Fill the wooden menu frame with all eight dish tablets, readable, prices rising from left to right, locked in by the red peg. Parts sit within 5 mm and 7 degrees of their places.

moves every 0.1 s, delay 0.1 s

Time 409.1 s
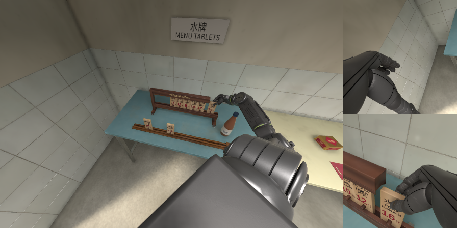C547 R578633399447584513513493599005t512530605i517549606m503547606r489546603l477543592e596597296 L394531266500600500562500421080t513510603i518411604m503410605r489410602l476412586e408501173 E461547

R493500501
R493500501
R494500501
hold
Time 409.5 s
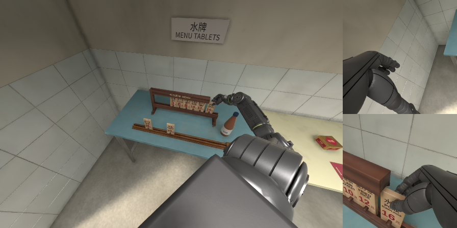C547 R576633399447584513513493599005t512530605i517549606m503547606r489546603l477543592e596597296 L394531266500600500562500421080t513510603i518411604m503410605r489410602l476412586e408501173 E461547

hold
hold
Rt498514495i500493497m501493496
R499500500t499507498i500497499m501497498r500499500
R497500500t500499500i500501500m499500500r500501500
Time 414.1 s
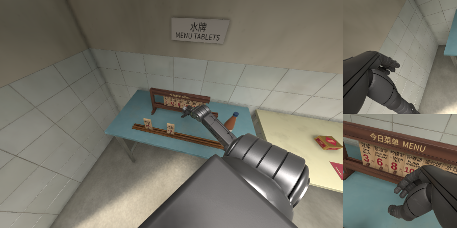C547 R516638377448584515528500596022t513522605i518557606m503557606r489558602l477559592e576617289 L394531266500600500562500421080t513510603i518411604m503410605r489410602l476412586e408501173 E461547

R423499496
R423499496e443511519
R424499496
R425499496
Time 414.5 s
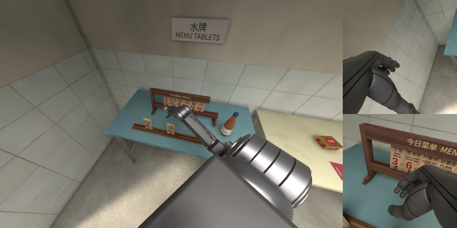C547 R492637377448584514527500596022t513522605i518557606m503557606r489558602l477559592e558621296 L394531266500600500562500421080t513510603i518411604m503410605r489410602l476412586e408501173 E461547

R428501496
R438509496
R452522497
R469533497
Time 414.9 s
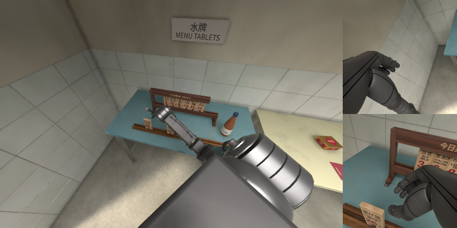C547 R470639376448584514527500596022t513522605i518557606m503557606r489558602l477559592e541622298 L395531266500600500562500421080t513510603i518411604m503410605r489410602l476412586e408501173 E461547

R484538498
R494533499
R499521499
hold
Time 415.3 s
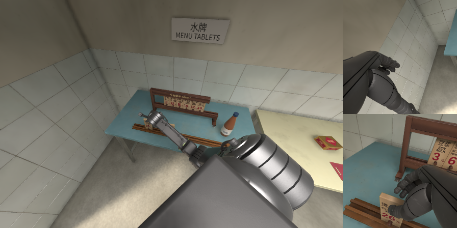C547 R464650376447584514527500596022t513522605i518557606m503557606r489558602l477559592e537623296 L395531266500600500562500421080t513510603i518411604m503410605r489410602l476412586e408501173 E461547

R501504499
hold
hold
hold
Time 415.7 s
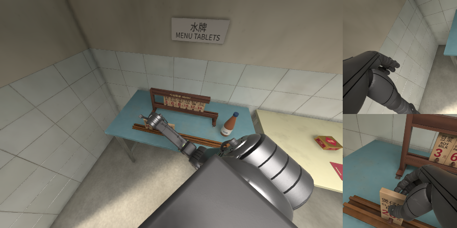C547 R464651376447584514527500596022t513522605i518557606m503557606r489558602l477559592e537623296 L395531266500600500562500421080t513510603i518411604m503410605r489410602l476412586e408501173 E461547

hold
hold
R501500500
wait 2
R501501500t500505500i500493500m500494500r500495500l500495500
hold
Rt500505500i500493500m500494500l500495500
Rt500505500i500493500m500494500r500495500l500495500
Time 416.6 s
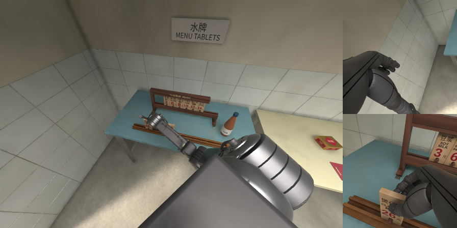C547 R464651376447584514527500596012t513526605i518551606m503552606r489553602l477555592e537623296 L395531266500600500562500421080t513510603i518411604m503410605r489410602l476412586e408501173 E461547

Rt500505500i500493500m500494500r500495500l500495500
Rt500505500i500492499m500494499l500495500
Rt500503499i499496499m500498499r500494500l500494500
Rt501508498i499495498r500491500l500492500
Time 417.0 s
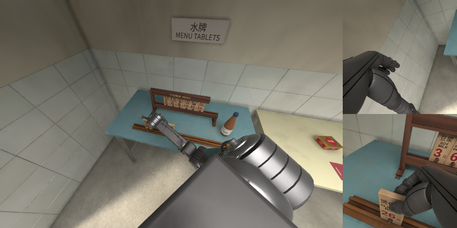C547 R464651376447584514527500596007t512526605i518546606m503547606r489547602l477548592e537623296 L395531266500600500562500421080t513510603i518411604m503410605r489410602l476412586e408501173 E461547

Rt501514495i499494497m501498498
Rt501516495i499493497r500498499
R501492500m500497499r501496499
R501477500t501514495r501496498e503497508
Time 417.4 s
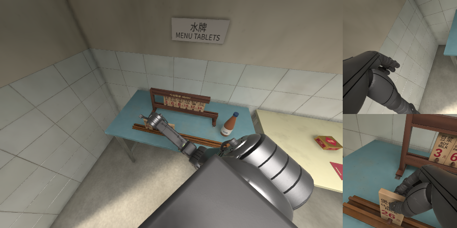C547 R464651376447584514527500596006t513528605i517546606m504547605r489546603l477542592e537623296 L395531266500600500562500421080t513510603i518411604m503410605r489410602l476412586e408501173 E461547

R504462504r501496498
R511454512r501495498
R521453523500499500500
R533456532501499500500i500491497r501499499
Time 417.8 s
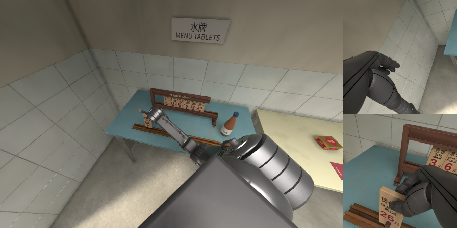C547 R466638379447584514527500596006t514528605i517547606m503546605r489544603l477542592e539621301 L395531266500600500562500421080t513510603i518411604m503410605r489410602l476412586e408501173 E461547

R545460534501498500500
R556463528502498500500
R563466518t499512496
R568470506e553490503
